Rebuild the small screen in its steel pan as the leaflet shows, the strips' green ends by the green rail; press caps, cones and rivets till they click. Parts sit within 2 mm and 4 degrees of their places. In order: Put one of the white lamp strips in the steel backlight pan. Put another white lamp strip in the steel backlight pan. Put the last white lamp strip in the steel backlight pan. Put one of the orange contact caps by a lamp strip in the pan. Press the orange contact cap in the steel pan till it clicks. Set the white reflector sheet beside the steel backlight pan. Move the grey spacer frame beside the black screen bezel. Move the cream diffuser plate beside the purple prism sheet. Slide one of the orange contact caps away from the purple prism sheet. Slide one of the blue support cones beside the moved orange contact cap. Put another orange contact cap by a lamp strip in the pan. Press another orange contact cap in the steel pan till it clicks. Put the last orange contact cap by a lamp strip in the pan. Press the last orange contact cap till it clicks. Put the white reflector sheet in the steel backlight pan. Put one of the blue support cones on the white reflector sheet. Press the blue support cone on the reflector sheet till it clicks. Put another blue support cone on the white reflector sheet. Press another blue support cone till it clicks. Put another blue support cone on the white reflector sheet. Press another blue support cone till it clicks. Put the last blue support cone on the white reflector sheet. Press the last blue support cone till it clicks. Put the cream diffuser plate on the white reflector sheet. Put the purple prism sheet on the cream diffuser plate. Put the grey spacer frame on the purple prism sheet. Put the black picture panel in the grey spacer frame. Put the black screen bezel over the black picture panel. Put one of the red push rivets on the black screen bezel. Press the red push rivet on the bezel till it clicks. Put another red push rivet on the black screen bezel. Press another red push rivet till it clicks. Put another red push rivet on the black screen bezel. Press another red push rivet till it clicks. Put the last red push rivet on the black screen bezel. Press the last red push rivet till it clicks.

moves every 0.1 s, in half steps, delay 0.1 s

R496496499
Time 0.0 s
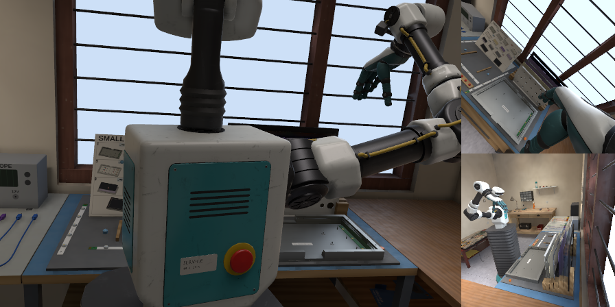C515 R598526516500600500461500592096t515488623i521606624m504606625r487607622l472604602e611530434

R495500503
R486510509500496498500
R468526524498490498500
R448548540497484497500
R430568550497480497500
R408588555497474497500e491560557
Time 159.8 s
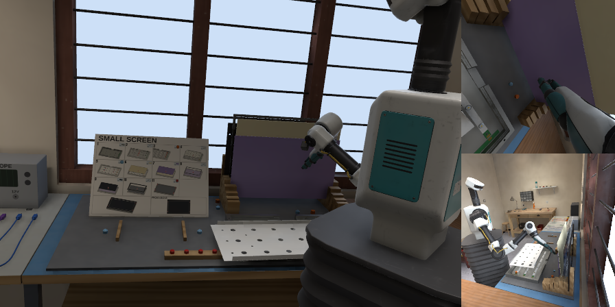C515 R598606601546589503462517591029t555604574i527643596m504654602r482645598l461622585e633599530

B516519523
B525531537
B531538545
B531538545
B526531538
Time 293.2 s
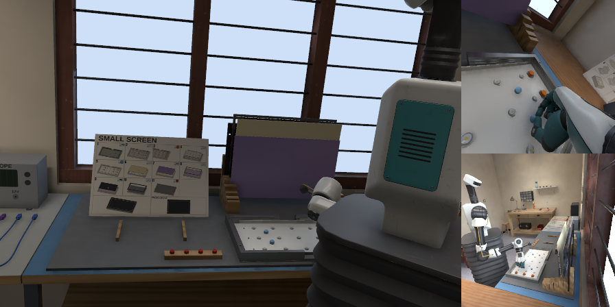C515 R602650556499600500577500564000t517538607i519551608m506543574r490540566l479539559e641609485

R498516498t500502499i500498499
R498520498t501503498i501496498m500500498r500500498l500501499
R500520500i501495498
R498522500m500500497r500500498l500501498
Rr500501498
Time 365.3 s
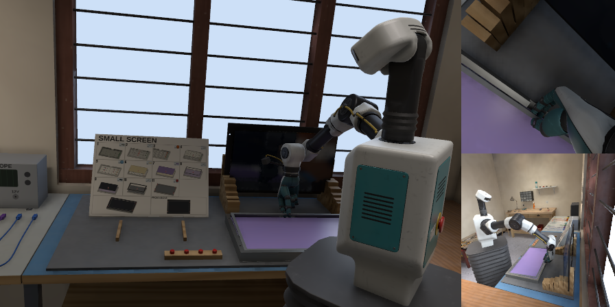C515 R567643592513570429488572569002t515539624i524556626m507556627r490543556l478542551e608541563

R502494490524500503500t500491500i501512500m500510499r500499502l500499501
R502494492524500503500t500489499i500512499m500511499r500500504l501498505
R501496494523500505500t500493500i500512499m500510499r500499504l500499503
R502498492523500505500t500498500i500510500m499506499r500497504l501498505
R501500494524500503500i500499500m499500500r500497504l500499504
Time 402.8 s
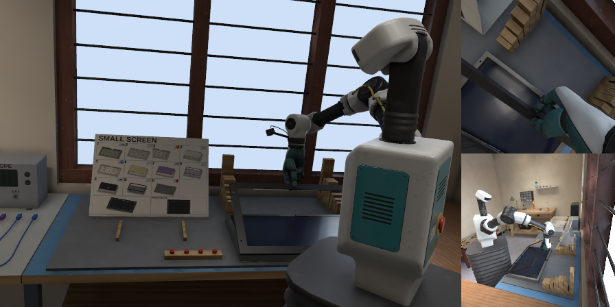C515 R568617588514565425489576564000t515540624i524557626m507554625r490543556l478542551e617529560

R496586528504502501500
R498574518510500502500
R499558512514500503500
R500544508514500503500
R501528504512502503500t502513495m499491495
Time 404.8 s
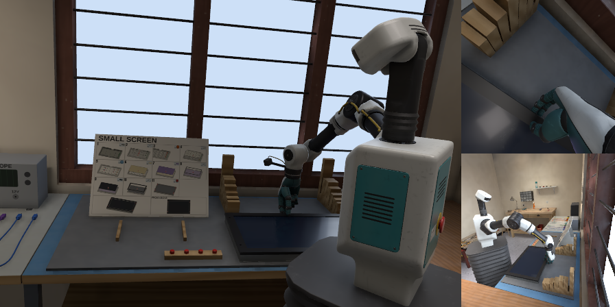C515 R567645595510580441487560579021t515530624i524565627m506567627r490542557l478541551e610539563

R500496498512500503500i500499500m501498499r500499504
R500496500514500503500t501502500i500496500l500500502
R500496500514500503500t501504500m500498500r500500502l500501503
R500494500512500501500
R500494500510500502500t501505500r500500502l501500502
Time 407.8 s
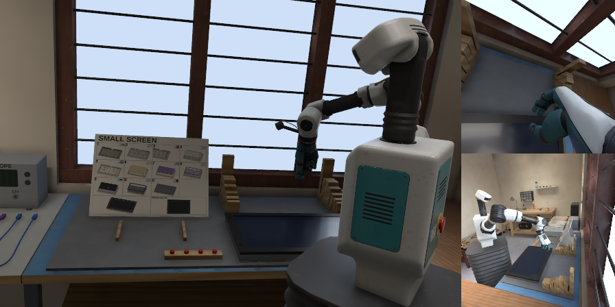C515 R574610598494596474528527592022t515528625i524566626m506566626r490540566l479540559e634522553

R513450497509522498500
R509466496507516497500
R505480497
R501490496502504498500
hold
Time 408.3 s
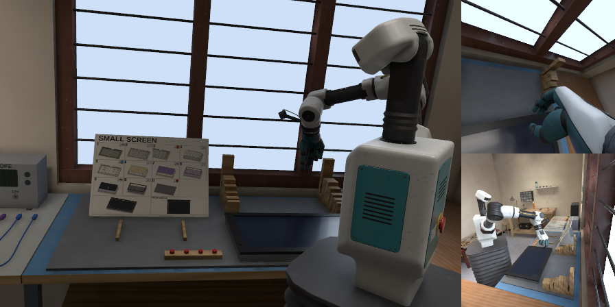C515 R578599598492598482544519588022t515528625i524566626m506566626r490540566l478540559e636517550

R498498498500500500500
hold
R500496498
hold
Rt500496501i499505501m500496497
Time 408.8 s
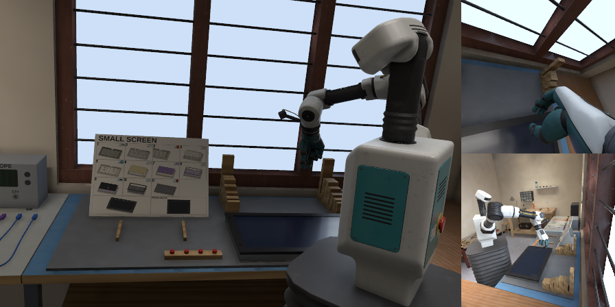C515 R577599598492598483545519587022t515528625i524566626m506566626r490540566l479540559e636517550

Rt500483502i498519502m499484485
Rt500470501i494531501m499477466
Rt500466498i495531498m500483461
Rt500475496i494520495m501494470
Rm501499485
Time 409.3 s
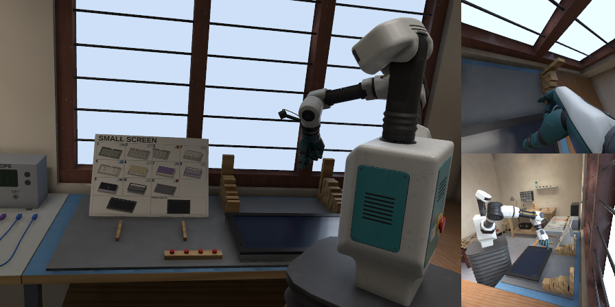C515 R577599598492598483545519587060t515496625i519599626m505542587r490540566l479540559e636517550

hold
Ri499502500m500501496
Rm500501497
hold
hold
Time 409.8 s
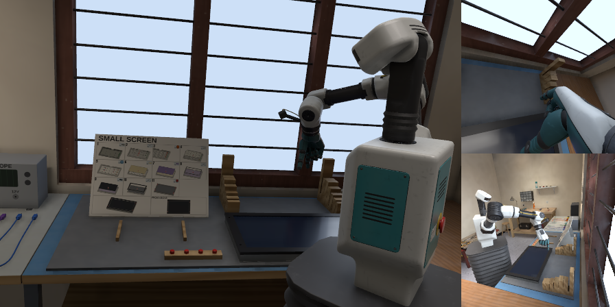C515 R577599598492598483545519587072t515488623i516606623m506543575r490540566l479540559e636517550

Rt500506502i499490502
R499494496t500512502i499483500
Rt500511501i500484497
Rt500511499i500488490
R500496498t500509495i501488484
Rt500510489i501490487
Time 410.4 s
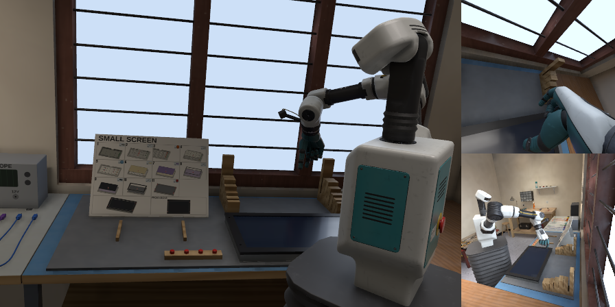C515 R577599598492598483545519587049t515501625i515586621m506543575r490540566l479540559e636517550

Rt501512484i502490493
Rt501510486i501491498
Rt501511492i501495499
R501496496t501510497i501495500
Rt501507500i500499500
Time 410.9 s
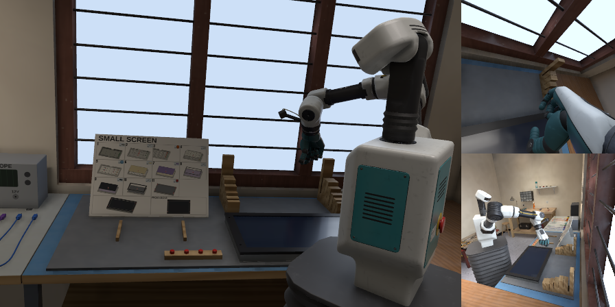C515 R577599598492598483545519587021t516520607i517570607m506543575r490540566l479540559e636517550

Rt500500499i500497499m500500498r500500499l500500499
Rt500499500i500497500m500500499r500500501l500499500
Rt500502500
hold
Rt500504500
Rt500501499i500498499
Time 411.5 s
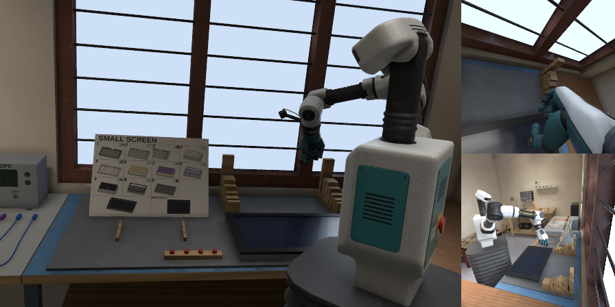C515 R578599598492598483545519587014t517525607i517566608m506543574r490540566l478539559e637517550

Rt500503500i500499500 B500501503
Rt500502499i500497499r500500499l501501500 B500503510
Rt501505499i501495498m500500497r500500497l501501498 B499506521
Rt501500500i500501500m500501501r499500500l501500500 B498509533
Rr500500501l500500501 B498512545
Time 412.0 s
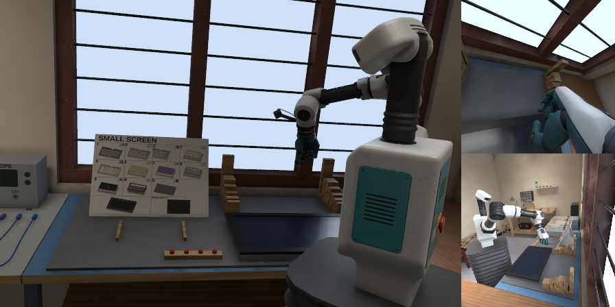C515 R571599596492598482541519589007t517530605i518562606m506543572r490540565l479539558e633517550

B497514554
B496517563
B496519570
B496520575
B495520578
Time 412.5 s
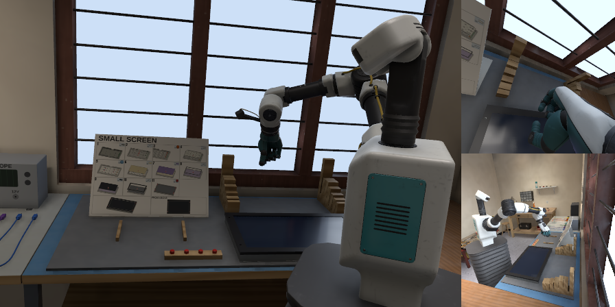C515 R534599580497598481521519596011t518529606i518565608m506544574r490540566l479539560e607517549

B495522582
B495522582
B495521580
B495520577
B496519571
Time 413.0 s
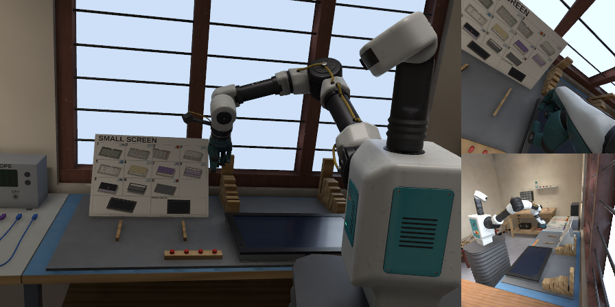C515 R497599550502598481495519598011t518529606i518565608m506544574r490540566l479539560e572517538

B496517565
B497515556
B498512546
B498510536
B499506524
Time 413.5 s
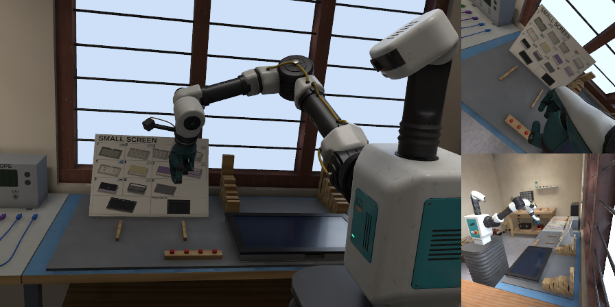C515 R471599516506598482472519594011t518529606i518565608m506544574r490540566l479539560e548517524

B499503513
hold
hold
hold
hold
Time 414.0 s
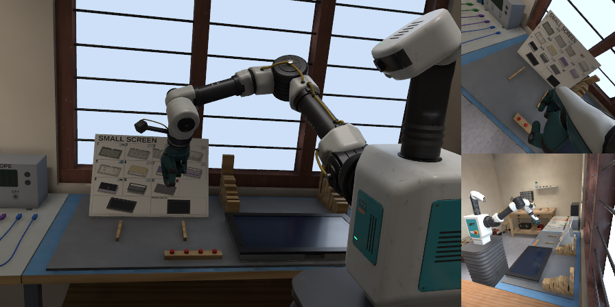C515 R468599512507598482469519593011t518529606i518565608m506544574r490540566l479539560e544517520

hold
R501502496
R500516498e499526506
R500534500e498548508
R502552498500500498500e497564512
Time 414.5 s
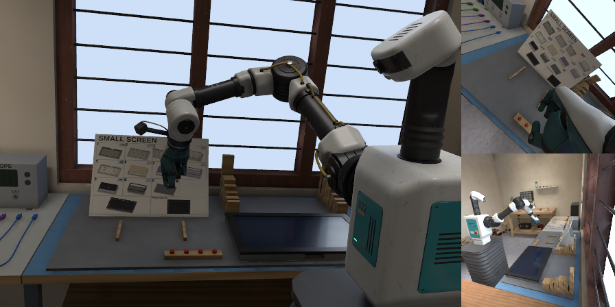C515 R468601511507598482469519593011t518529606i518565608m506544574r490540566l479539560e543518520

R500552498e497564512
R500550498e499564512
R502542498e503564515
R502538498e503562515
R503536497e505564515
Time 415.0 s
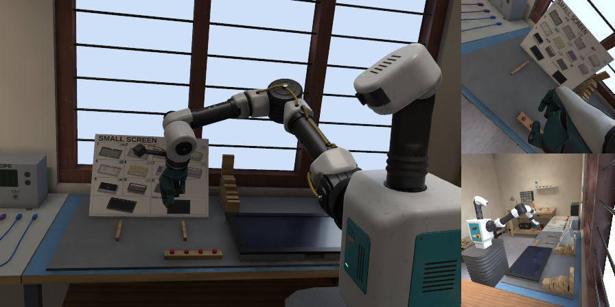C515 R468615512507598482469519593011t518529606i518565608m506544574r490540566l479539560e543533522

R503534497e507570516
R502524498e510568519
R502508498500500502500
R504496499
hold
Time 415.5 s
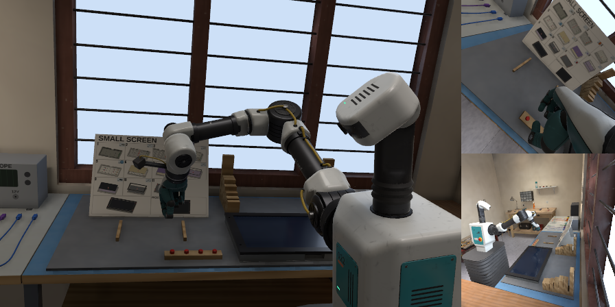C515 R468621512507598482469519593011t518529606i518565608m506544574r490540566l479539560e544548525

hold
hold
hold
R505510497504506501500
R509524498506514501500
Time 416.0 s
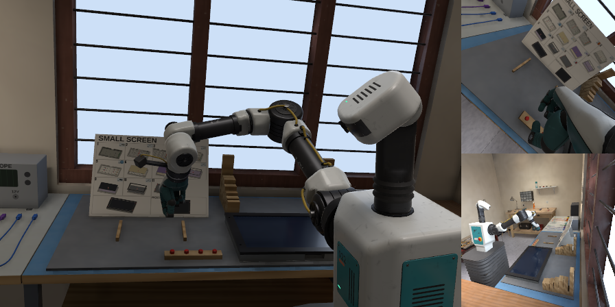C515 R468621512507598482469519593011t518529606i518565608m506544574r490540566l479539560e545548526

R513542497510522500500
R515552499514528501500
R517558498516530502500
R517560498516532503500
R517560498514532503500
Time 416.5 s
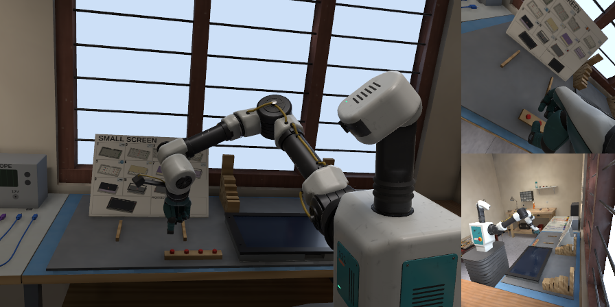C515 R471634512503600491489509599011t518529606i518565608m506544574r490540566l479539560e537544521

R516558500512528503500
R513550499510520502500
R509540498508514500500
R504520499
hold
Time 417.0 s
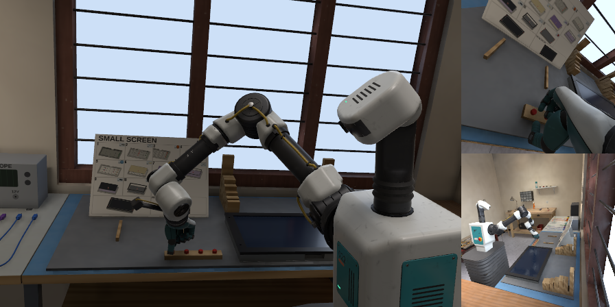C515 R474647512501600501509499600011t518529606i518565608m506544574r490540566l479539560e523543511

hold
hold
R503498497
hold
hold
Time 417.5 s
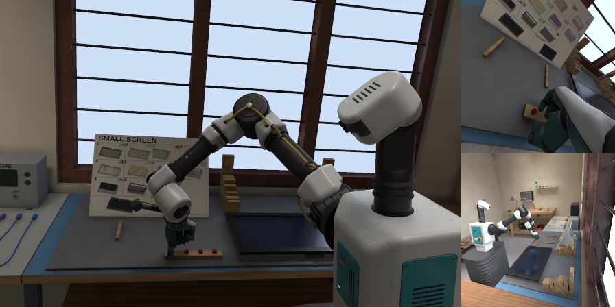C515 R474648512500600500509500600011t518529606i518565608m506544574r490540566l479539560e522544510

hold
R497504514
R494512525
R495520521
R498520508
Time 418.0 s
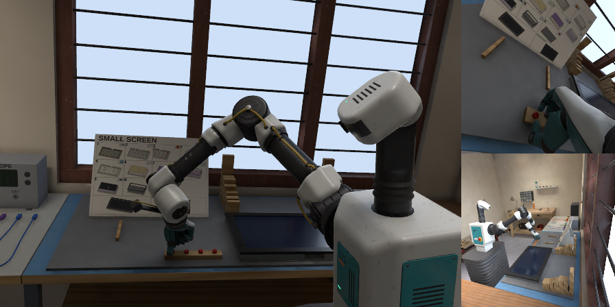C515 R473650516501600500509500600011t518529606i518565608m506544574r490540566l479539560e522545512

R500512498
R503504497
hold
Rt499505501i500496501
hold
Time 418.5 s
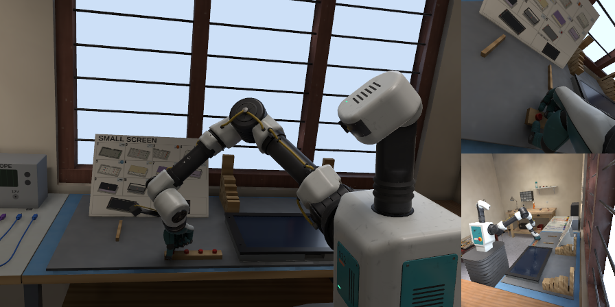C515 R472652516500600501509499600011t518528606i518566607m506544574r490540566l479539560e520547511

Rt500504500
Ri501495500
hold
Rt500496500
Ri500495500
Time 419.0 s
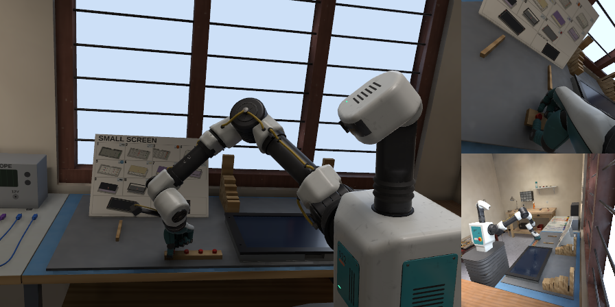C515 R472652516500600501509499600006t518533606i518563608m506544574r490540566l479539560e521547511

Ri500496500
Ri500496501
Ri500496501
Rt500501500i500500501
Rt500504499i500498499m500500498r500500498l500500498
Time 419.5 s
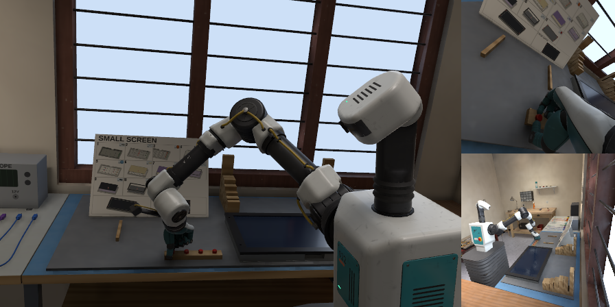C515 R472652516500600501509499600006t517529606i518558608m506544574r490540566l479539560e520547511

Rt501507497i501495497m500500497r500500497l500500497
Rt501507497m500500497l501500497
Rt500507498i501493497m500500497r500500497l501501497
Rt500506498m500500497r500500497
Rm500500497l500500498
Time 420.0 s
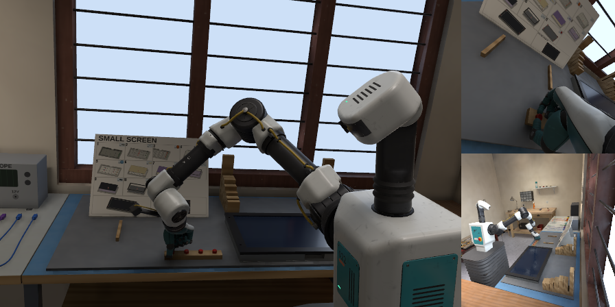C515 R472652516500600501509499600003t518533606i518558607m506544571r491540563l479540556e520547511

Rm500500497r500500497l500500498
hold
Rm500500497r499500497l500501498
R503494497
R503482497m500500497r500501498l500501498
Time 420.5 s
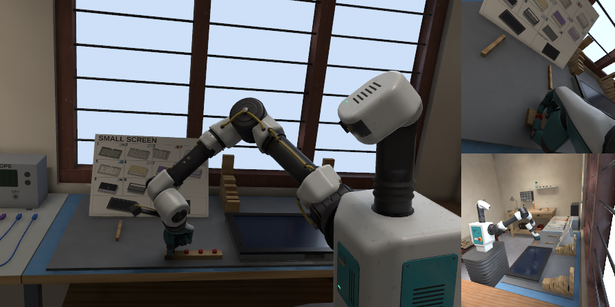C515 R472652516500600501509499600002t518534606i518558607m506544567r490540559l479540553e520547511

R503468503500502500500i502491496m500500497
R506458511500506502500
R509456533500514500500m500501499r499501499
R514454558502524500500
R516458575502532498500
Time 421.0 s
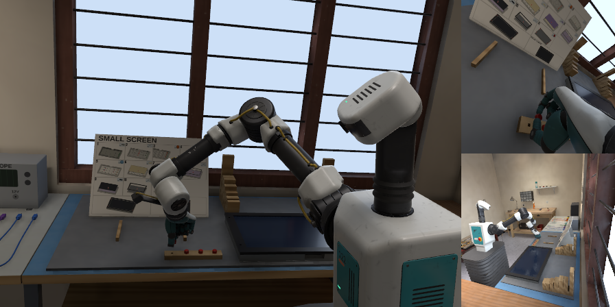C515 R473644521500600500515500599002t518534606i519558608m506545563r490541557l478541551e527547516

R517462580502534498500r500502499
R513470569504528499500t500506497i501490495
R512476550504522499500
R508484528502514498500
R506490511t500504499i501493496
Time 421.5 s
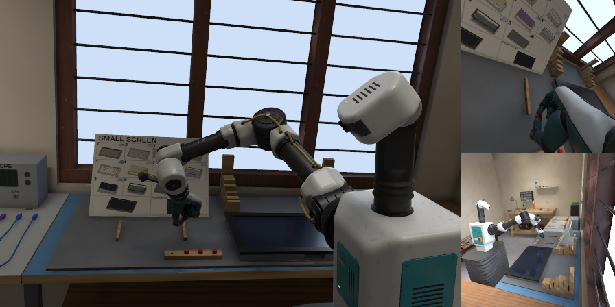C515 R476637537501600502538498592002t518534606i518557608m506545563r490543556l478541551e536554525

Rt500502500i501495497
R502496498502500500500m500500501r500499501
Rl500500501
Rm500499502r500499501
hold
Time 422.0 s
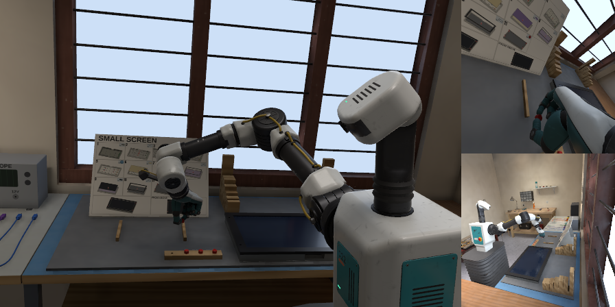C515 R476637538502600503540497592003t518533607i518557609m506545564r490542557l478541552e536554525

B499500494
B498499484
B497498472
B495498461
B494497450
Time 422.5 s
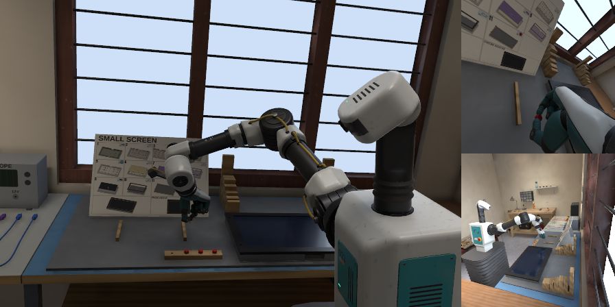C515 R484637545502600503545497589002t518533607i518557609m506544565r490542557l478541552e542554528

R504496499 B493497441
B492496432
B491496427
B490496422
B490496420
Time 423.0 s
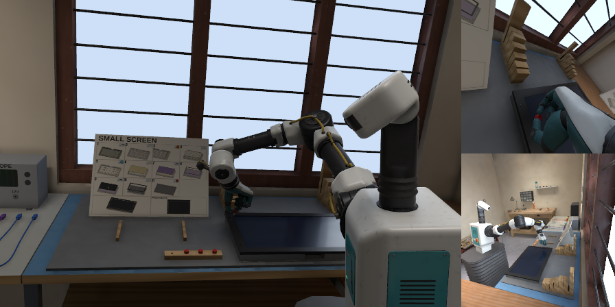C515 R518637566502600502562497578002t518533607i518557609m506544565r490542557l478541552e572554538

B490496419
B490496420
B490496423
B491496428
B492496434
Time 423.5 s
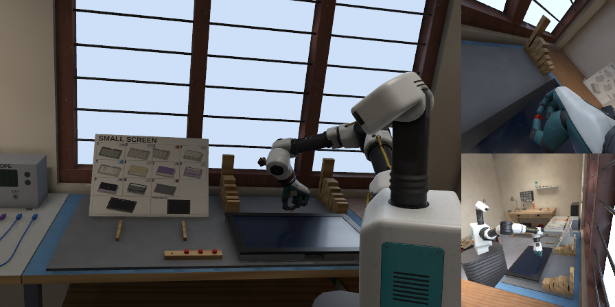C515 R574637583503600501583497555002t518533607i518557609m506544565r490542557l478541552e613554540

B493497443
B494498452
B495498463
B497498475
B499499487
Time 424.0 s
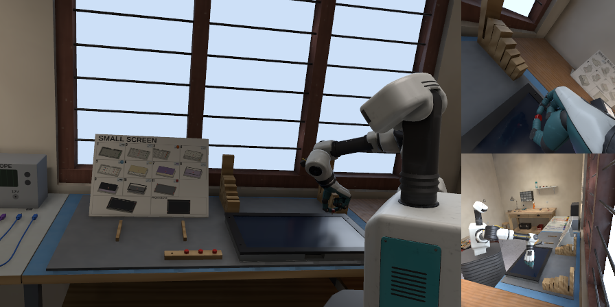C515 R608637584503600501592497539002t518533607i518557609m506544565r490542557l478541552e641554534

hold
hold
hold
hold
hold
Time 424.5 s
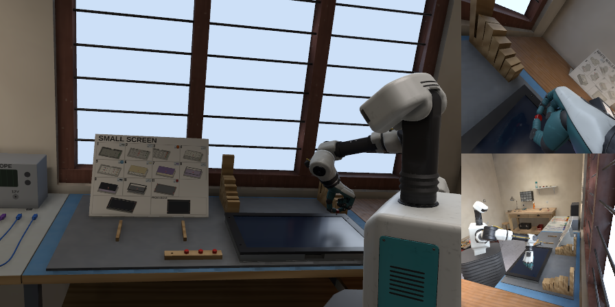C515 R610637585503600501592497538002t518533607i518557609m506544565r490542557l478541552e644554533

R518500510500508500500
R536506522500516498500
R555514537500524498500
R561518540502526498500
R552518534502522498500
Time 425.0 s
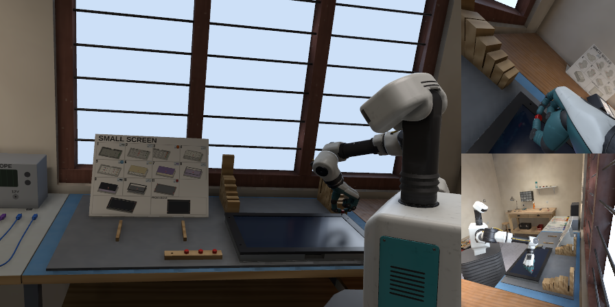C515 R616639589504600500596496529002t518533607i518557609m506544565r490542557l478541552e645557534

R534518522502516498500t499503499i501494496r500500501
R516510510
hold
hold
hold
hold
